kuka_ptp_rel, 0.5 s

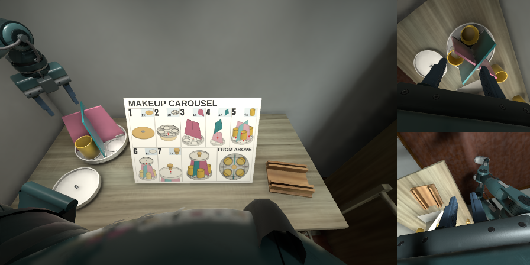R joints 103 93 -101 119 -75 90 -79, 317 -377 241, -7 25 -97, -97 -25 0, 25. L joints 94 92 -92 91 -93 90 68, 368 573 236, 3 6 -100, 93 -37 1, 64. Torso joints 457. Base. Head 19 48. Camera 104 26 583, 63 22 -74, 33 -95 0

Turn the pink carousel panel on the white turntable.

L: PTP_REL {A1 -5.10, A2 -6.37, A3 -2.32, A4 -5.80, A5 4.03, A6 -5.85, A7 12.97}
